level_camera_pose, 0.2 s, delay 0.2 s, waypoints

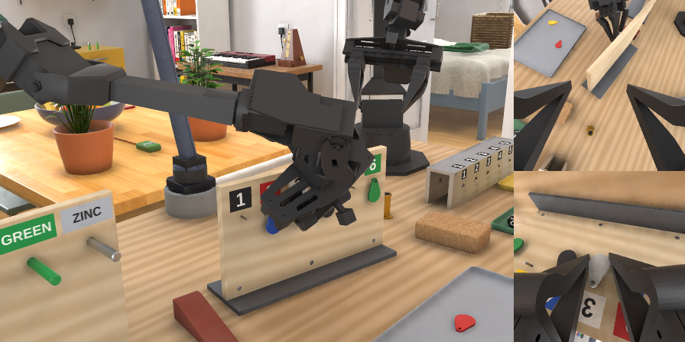R 57 300 698, -11 76 63, -79 32 -52, 23. L 182 186 856, -29 76 -58, -92 -7 38, 66. Camera 402, -1 32 95, 100 3 0
R514575424489576563421532448023 L545546464471576442408493538066

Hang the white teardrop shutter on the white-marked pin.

R514575425489576563421532448013 L545547464471576442408493538066
